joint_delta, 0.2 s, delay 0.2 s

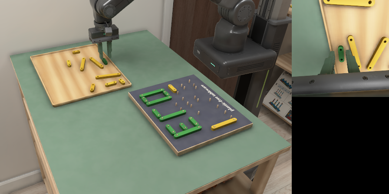R joints -1 51 72 0 58 -91, 636 -59 45, -2 0 -100, 100 4 -2, 24. Torso joints 470. Base. Camera 932 1029 654, -33 -74 -59, -92 39 3

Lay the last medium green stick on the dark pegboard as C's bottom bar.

R501497507503485497500 B500500500
